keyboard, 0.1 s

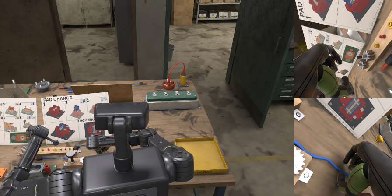R -270 1085 1029, 18 98 0, -3 1 100, 12, tips 17 28 107, 18 66 107, 6 43 75, -10 40 66, -21 39 60. L -665 956 1010, -70 71 -3, 5 0 -100, 18, tips 17 -23 107, 17 -70 108, 6 -43 75, -10 -40 66, -21 -39 60. Base. Camera 1106, 0 55 83, 100 0 0

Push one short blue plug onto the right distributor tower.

R> f6 L> x1
